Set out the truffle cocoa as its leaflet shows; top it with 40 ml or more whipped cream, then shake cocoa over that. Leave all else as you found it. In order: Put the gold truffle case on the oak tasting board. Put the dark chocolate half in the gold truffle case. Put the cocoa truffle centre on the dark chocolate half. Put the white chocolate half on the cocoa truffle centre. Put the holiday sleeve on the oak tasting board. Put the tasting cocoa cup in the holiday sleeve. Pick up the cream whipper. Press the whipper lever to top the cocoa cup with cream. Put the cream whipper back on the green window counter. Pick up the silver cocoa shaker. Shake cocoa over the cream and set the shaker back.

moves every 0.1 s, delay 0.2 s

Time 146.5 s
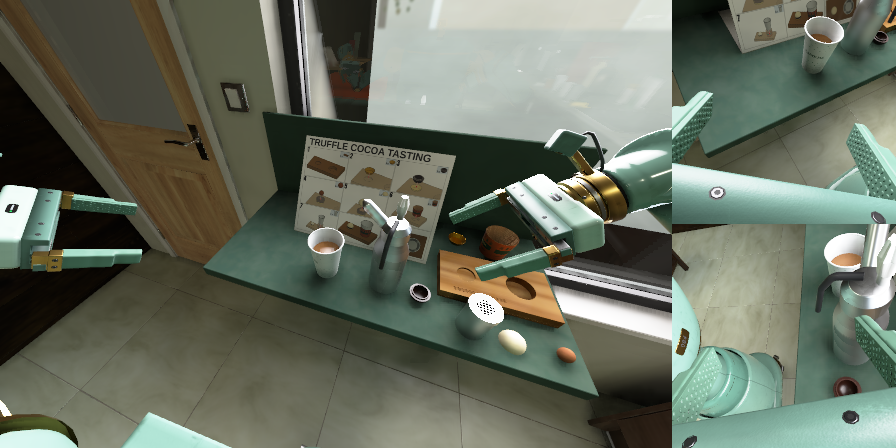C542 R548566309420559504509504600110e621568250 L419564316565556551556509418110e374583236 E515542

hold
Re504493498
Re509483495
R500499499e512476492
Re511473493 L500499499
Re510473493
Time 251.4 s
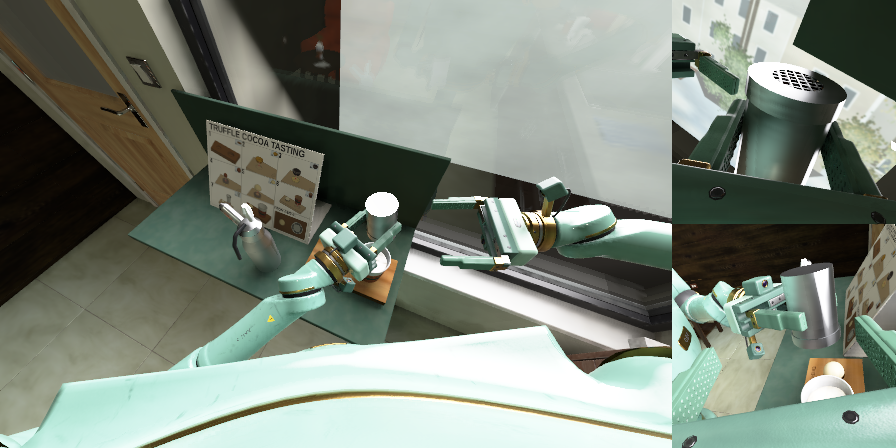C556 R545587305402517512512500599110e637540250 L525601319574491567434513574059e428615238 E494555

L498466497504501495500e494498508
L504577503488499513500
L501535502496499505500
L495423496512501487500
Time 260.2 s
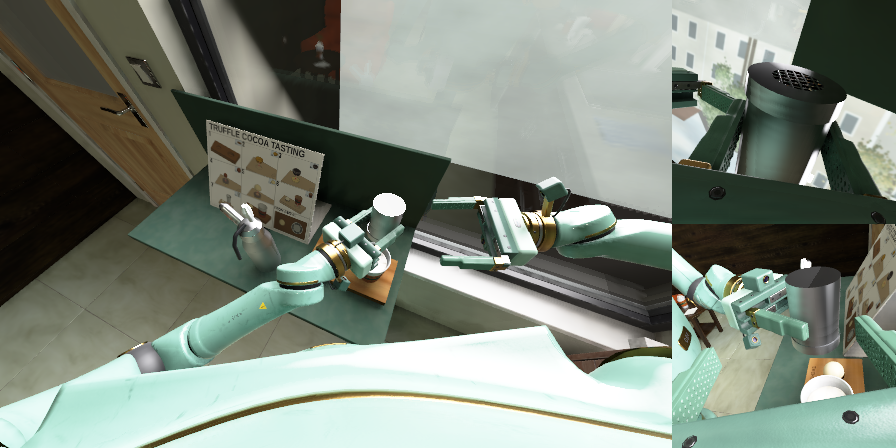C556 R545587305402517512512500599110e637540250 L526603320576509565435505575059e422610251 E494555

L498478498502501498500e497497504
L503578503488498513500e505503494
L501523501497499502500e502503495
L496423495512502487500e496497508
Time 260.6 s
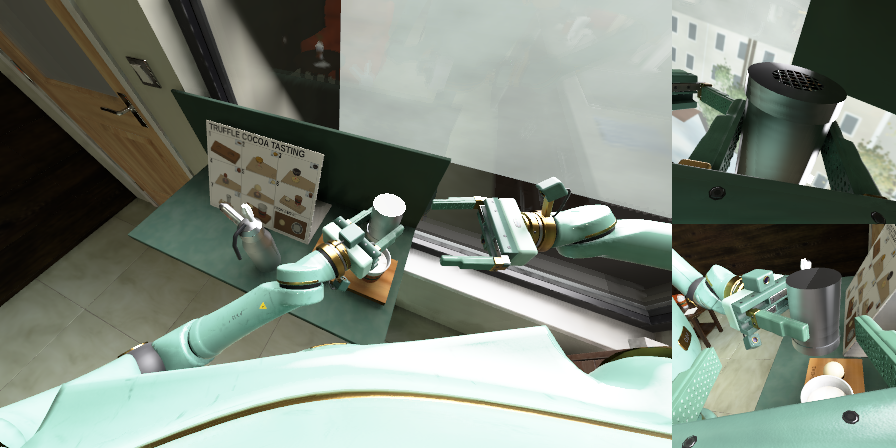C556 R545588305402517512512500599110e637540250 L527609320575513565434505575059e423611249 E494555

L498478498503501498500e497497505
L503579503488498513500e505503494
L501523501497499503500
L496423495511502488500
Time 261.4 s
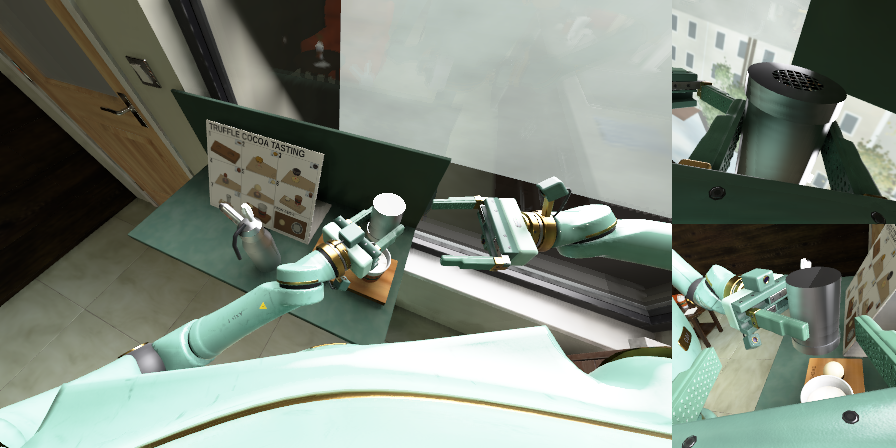C556 R545587305402517512512500599110e637540250 L526603320575509565434505575059e422611250 E494555

L499480498502501498500e496496506
L503581503488498513500e505503493
L501524501497499503500
L496423495511502488500
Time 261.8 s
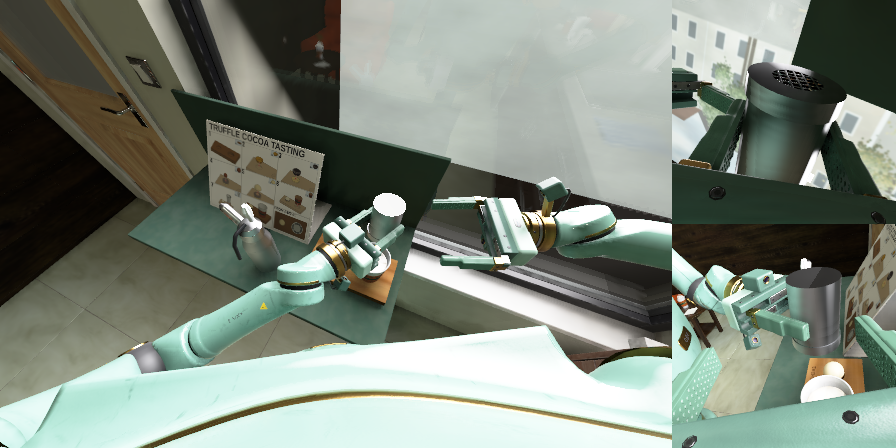C556 R545588305402517512512500599110e637540250 L526603320575508565434505575059e422610251 E494555

L498479498502501498500
L503580503488498513500
L501525501497499503500e500502497
L495412494513502486500
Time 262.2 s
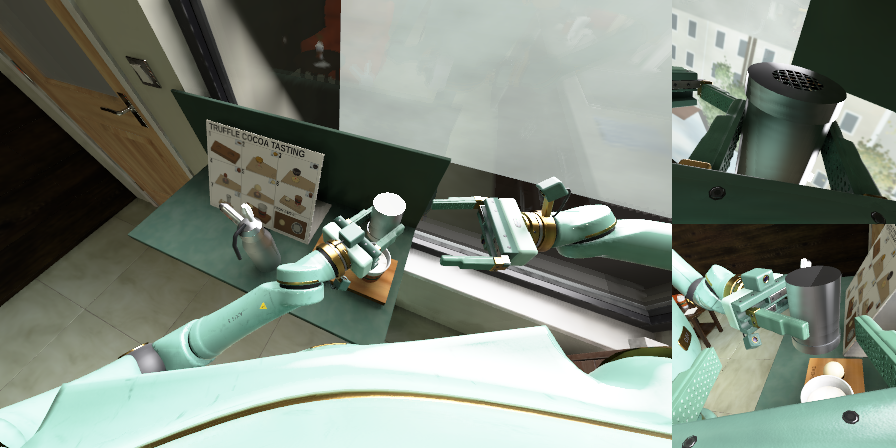C556 R545587305402517512512500599110e637540250 L526602320575508565434505575059e423611250 E494555

L494404493514503486500
L496460496
hold
hold
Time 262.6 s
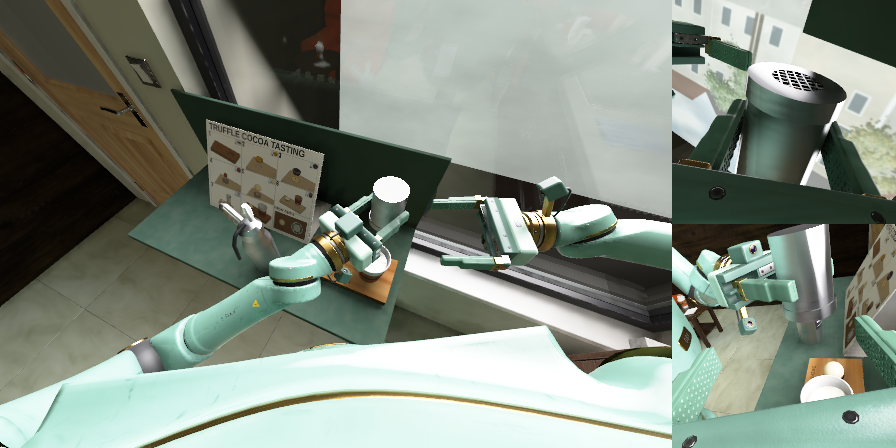C556 R545587305402517512512500599110e637540250 L525582318577492564436504577059e422610252 E494555

hold
hold
L500500500
hold
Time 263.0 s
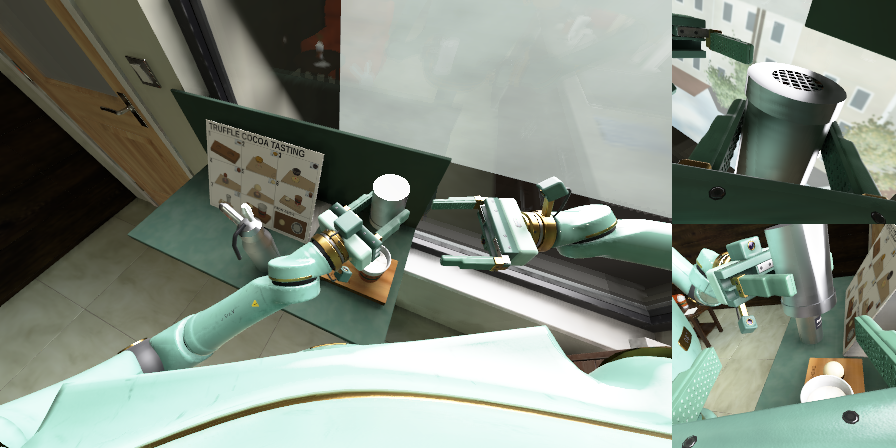C556 R545587305402517512512500599110e637540250 L525582318577492564436504577059e422610252 E494555

hold
hold
hold
hold
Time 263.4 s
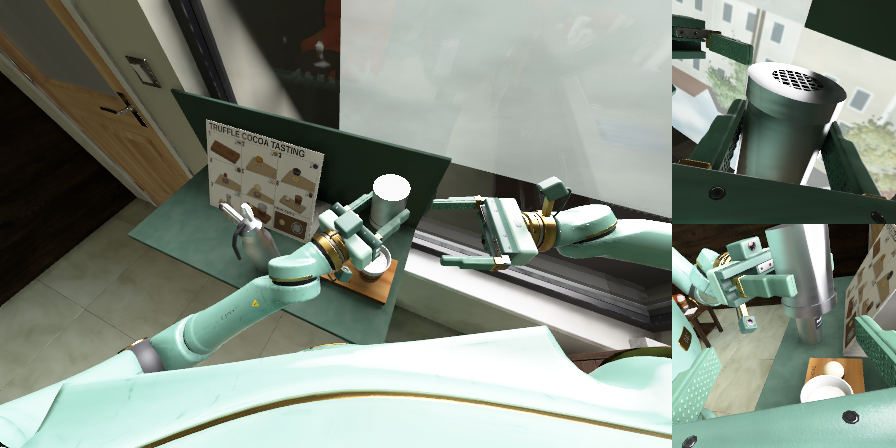C556 R545587305402517512512500599110e637540250 L525582318577493564436504577059e422610252 E494555

hold
hold
hold
hold
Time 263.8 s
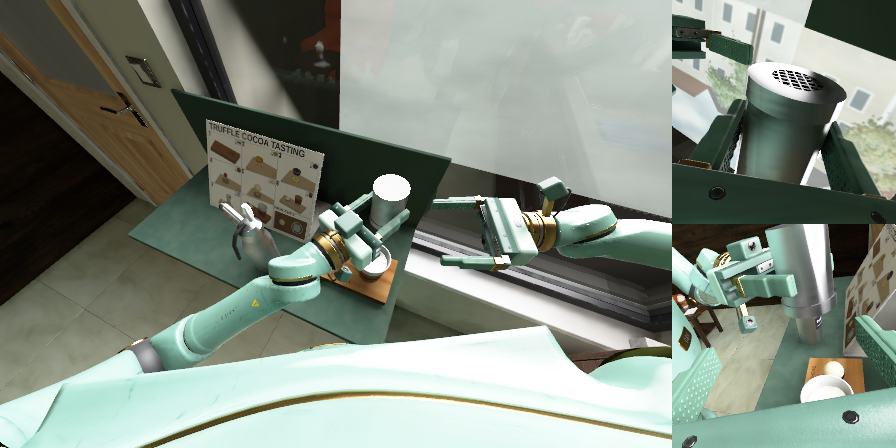C556 R545587305402517512512500599110e637540250 L525582318577493564436504577059e422610252 E494555

hold
hold
hold
hold
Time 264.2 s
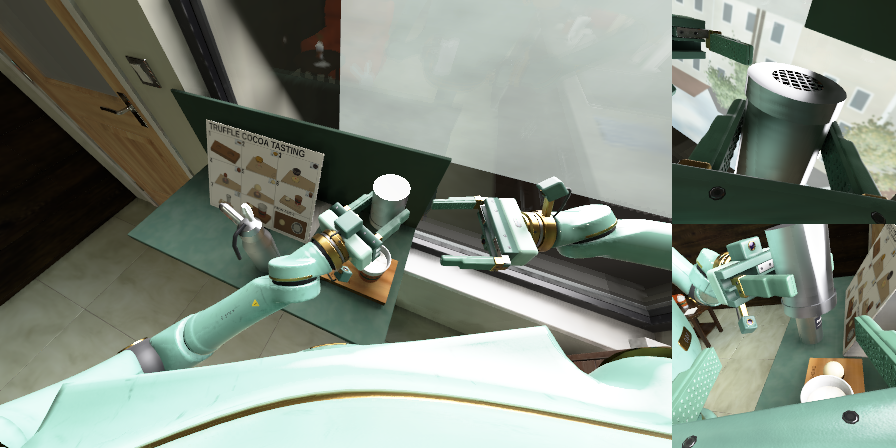C556 R545587305402517512512500599110e637540250 L525582318577493564436504577059e422610252 E494555

hold
hold
hold
hold
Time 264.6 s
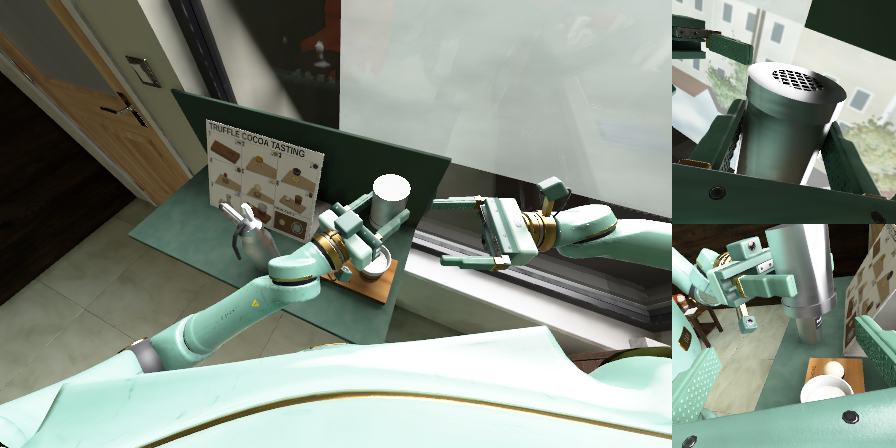C556 R545587305402517512512500599110e637540250 L525582318577493564436504577059e422610252 E494555

hold
hold
hold
hold
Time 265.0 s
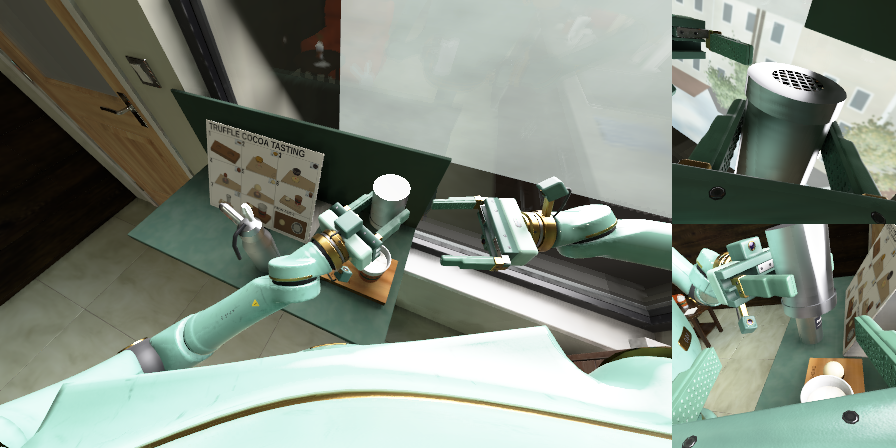C556 R545587305402517512512500599110e637540250 L525582318577493564436504577059e422610252 E494555

hold
hold
hold
L497504498507499506500
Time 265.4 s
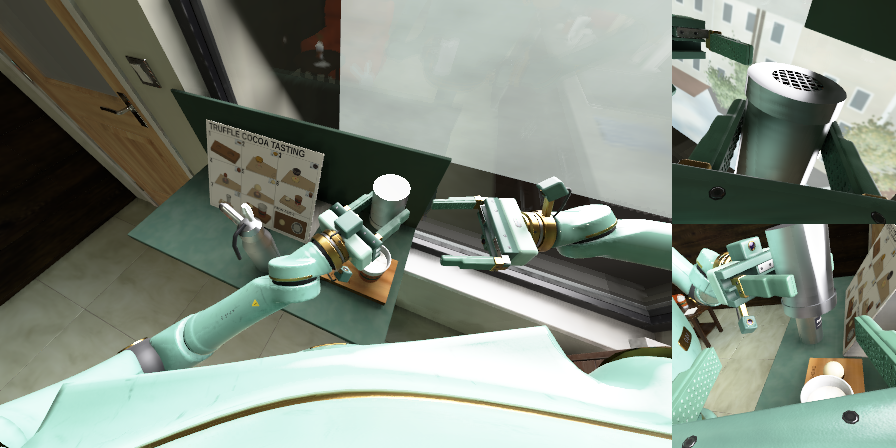C556 R545587305402517512512500599110e637540250 L525582318577493564436504577059e422610252 E494555

L493510497514497512500
L490514496519495517500
L490515496522495520500
L489516495523495521500
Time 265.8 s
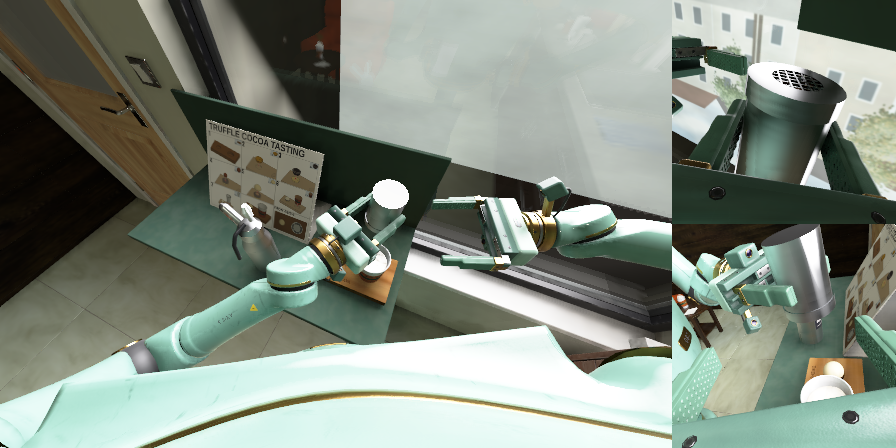C556 R545587305402517512512500599110e637540250 L523585317576493565435486575059e420610251 E494555

L489517495522495521500
L489518495522494522500
L489518496522495522500
L488517496522495522500e487495498
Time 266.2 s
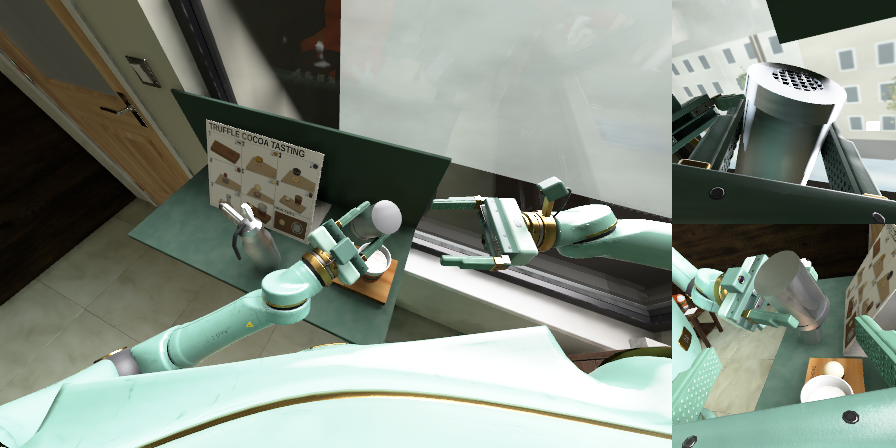C556 R545587305402517512512500599110e637540250 L518593315572495569443439555059e414609247 E494555

L488517495522496523500e486494499
L489516495522496523500e488495499
L489516495521496523500
L489517496521495524500
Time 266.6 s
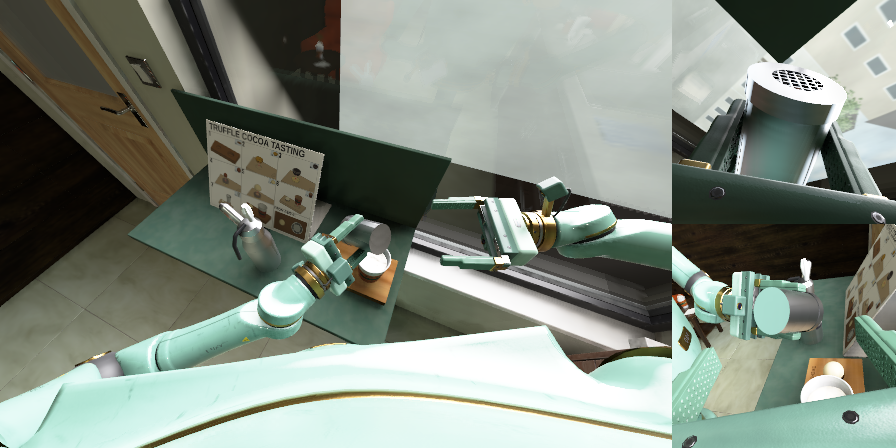C556 R545587305402517512512500599110e637540250 L513601313569496572467410527059e408607246 E494555

L489517496520495524500
L489517496520496524500
L489517495520497524500
L488517495520497525500
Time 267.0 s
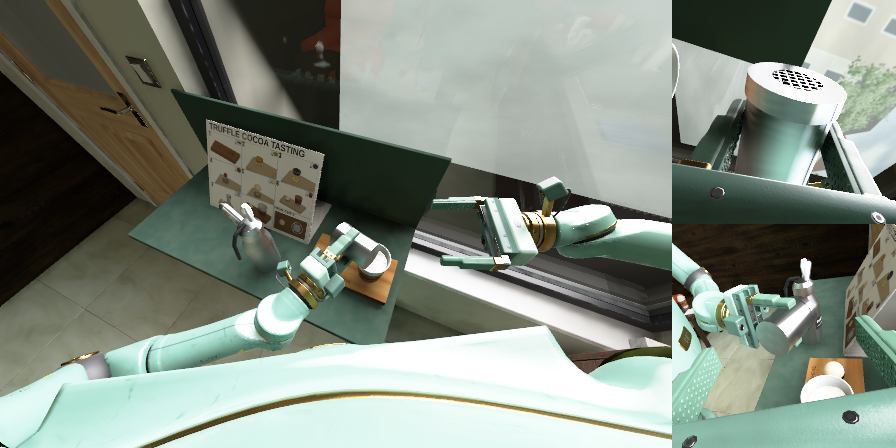C556 R545587305402517512512500599110e637540250 L509607312566498575497400501059e405606246 E494555

L488517495520496525500
L489517495519496525500
L489517495519497525500e495496503
L489517496519497526500e494495504
